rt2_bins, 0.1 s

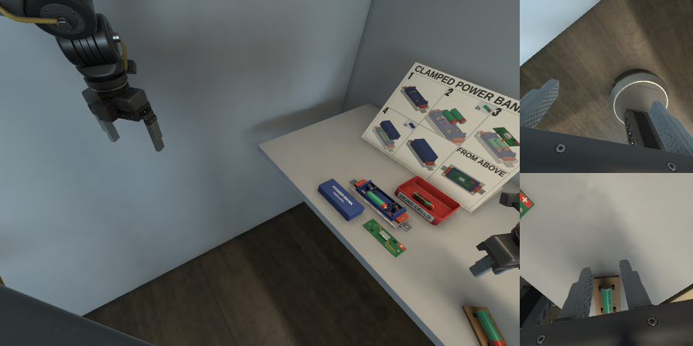R 458 -372 89, 6 -4 -100, 37 -93 6, 33. L 463 418 247, 0 0 -100, 0 -100 0, 110. Camera 128 24 584, 67 20 -72, 28 -96 0

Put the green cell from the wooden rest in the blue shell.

0 111 124 126 130 130 121 179 128 128 128 128 128 128 0
